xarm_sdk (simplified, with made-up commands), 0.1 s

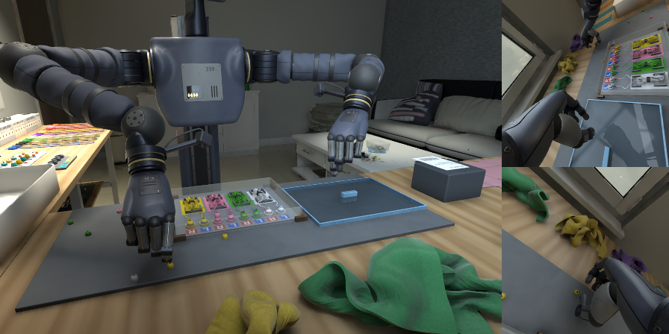R 653 -157 36, 0 0 -100, 100 0 0, 11, tips 17 28 106, 18 66 108, 7 43 74, -10 40 66, -21 39 60. L 529 238 103, 0 0 -100, -64 77 0, 7, tips 15 -31 125, 16 -63 126, 6 -43 74, -10 -40 66, -21 -39 59. Base. Camera 1110 -147 324, -91 28 -30, 29 96 -2
right.set_servo_cartesian([652.5, -156.5, 36.4, 179.9, 0.1, 90.1])
right.set_gripper_position(100)
right.move_thumb(17.4, 28.2, 106.4)
right.move_index(17.6, 65.6, 107.9)
right.move_middle(6.6, 43.3, 74.4)
right.move_ring(-9.6, 39.9, 65.9)
right.move_little(-21.3, 39.2, 59.6)
left.set_servo_cartesian([528.7, 237.6, 103.1, -180.0, -0.3, -140.1])
left.set_gripper_position(62)
left.move_thumb(15.0, -31.1, 124.6)
left.move_index(15.7, -63.1, 125.6)
left.move_middle(6.2, -43.3, 74.0)
left.move_ring(-9.8, -40.4, 66.0)
left.move_little(-21.4, -39.0, 59.3)
base.move(0.0, 0.0, 0.0)

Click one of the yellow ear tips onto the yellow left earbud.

right.set_servo_cartesian([652.3, -155.6, 26.2, 179.9, 0.1, 90.0])
right.move_thumb(17.3, 27.9, 106.8)
right.move_index(17.6, 65.7, 107.9)
right.move_middle(6.6, 43.4, 74.1)
right.move_ring(-9.7, 39.9, 65.7)
right.move_little(-21.2, 39.3, 59.4)
left.set_servo_cartesian([528.6, 237.6, 103.2, -179.9, -0.3, -140.1])
left.move_thumb(14.4, -30.6, 124.6)
left.move_index(15.6, -62.3, 125.6)
left.move_middle(6.6, -42.8, 73.3)
left.move_ring(-9.8, -40.5, 66.2)
left.move_little(-20.8, -39.0, 58.6)
base.move(0.2, 0.0, 0.0)
